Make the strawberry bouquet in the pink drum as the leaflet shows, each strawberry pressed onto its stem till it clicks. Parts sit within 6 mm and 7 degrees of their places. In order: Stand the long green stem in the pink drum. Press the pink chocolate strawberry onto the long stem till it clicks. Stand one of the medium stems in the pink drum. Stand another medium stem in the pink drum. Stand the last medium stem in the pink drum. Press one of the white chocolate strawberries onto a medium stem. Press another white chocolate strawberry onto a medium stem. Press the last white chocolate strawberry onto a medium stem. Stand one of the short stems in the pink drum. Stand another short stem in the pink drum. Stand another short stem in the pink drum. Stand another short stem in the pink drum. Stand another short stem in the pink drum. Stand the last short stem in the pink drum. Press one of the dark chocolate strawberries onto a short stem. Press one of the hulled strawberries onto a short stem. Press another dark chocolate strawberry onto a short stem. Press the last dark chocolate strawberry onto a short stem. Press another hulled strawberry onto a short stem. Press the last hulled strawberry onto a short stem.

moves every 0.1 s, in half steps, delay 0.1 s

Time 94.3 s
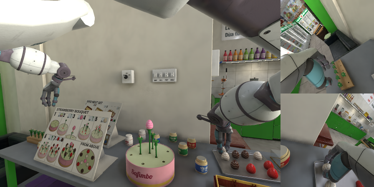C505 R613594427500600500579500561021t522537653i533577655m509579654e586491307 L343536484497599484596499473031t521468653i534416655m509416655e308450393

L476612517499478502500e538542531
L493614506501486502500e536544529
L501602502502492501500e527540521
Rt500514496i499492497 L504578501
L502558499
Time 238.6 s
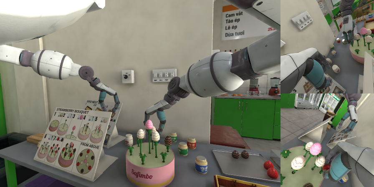C505 R519562417500600500413500549021t522536653i534576654m509579654e587476311 L452541455499600500408500461030t521467653i534416655m509416655e325458405

R500510500
R500510500
R500510500
R500510500
R500510500
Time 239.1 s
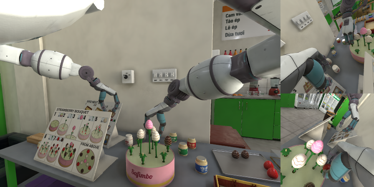C505 R519565417500600500413499549021t522536653i534576654m509579654e586477311 L452541455499600500408500461030t521467653i534416655m509416655e325458405

R500512500t500512497m500492497
R500516500t500514497i499496499
R500518500t500515496i499495499m500491497e497502505
R502522499e497502505
R502522499
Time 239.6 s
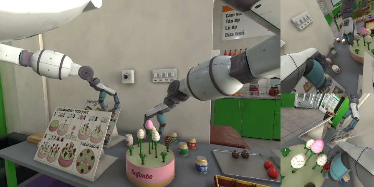C505 R518566418500600501413499550020t522536653i534575654m509578654e586478311 L452541455499600500408500461030t521467653i534416655m509416655e325458405

R501502502500500500500 L501502502
R502500499t501515496i499494498m499493498
hold
hold
R499504498
